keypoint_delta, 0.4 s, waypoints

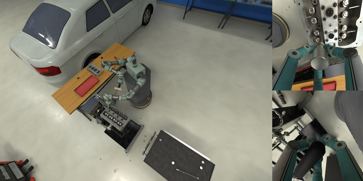R -393 1570 1016, -20 97 -13, 95 16 -27, 5, tips 0 -10 146, 9 6 147, -9 5 147. L -501 1498 629, -8 99 -9, -27 -11 -96, 14, tips 0 24 145, 11 -5 146, -9 -3 145. Base. Camera 2515, -7 87 49, 100 9 0

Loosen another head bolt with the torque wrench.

R500499502505500497497498499t500503499i500499500m503496498 L501498500497499488503502511t499465477i473523473m528523471 B498509500
